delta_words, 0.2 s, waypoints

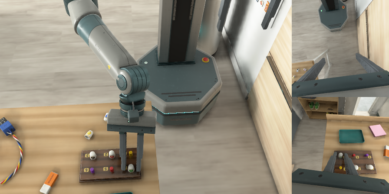R -42 764 328, -3 84 -53, -100 1 8, 31. L 295 549 689, 0 100 0, 100 0 7, 128. Camera 797, 0 80 60, 100 0 0

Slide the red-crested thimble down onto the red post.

R left 6 up 21 away 4 tipaway 1 L right 0 tipaway 0
